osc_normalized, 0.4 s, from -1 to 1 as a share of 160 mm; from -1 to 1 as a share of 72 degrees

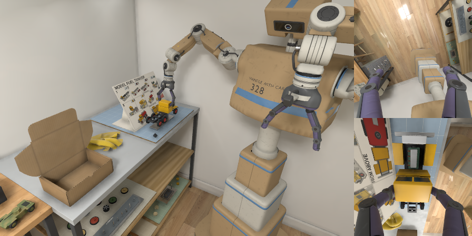R 162 -633 142, 17 5 -98, -33 94 -1, 68, tips 0 -43 146, 0 41 146. L 364 188 378, 0 0 -100, 0 -100 0, 126, tips 0 75 146, 0 -74 147. Base. Camera 959 356 690, -60 -66 -46, -75 66 3

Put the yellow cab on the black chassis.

[0.000, 0.000, 0.000, 0.000, 0.000, 0.000, -0.35, 0.000, -0.169, 0.017, 0.000, 0.228, 0.033, 0.000, 0.000, 0.000, 0.000, 0.000, 0.000, -1.00, 0.000, 0.000, 0.000, 0.000, 0.000, 0.000, 0.000, 0.000, 0.000]
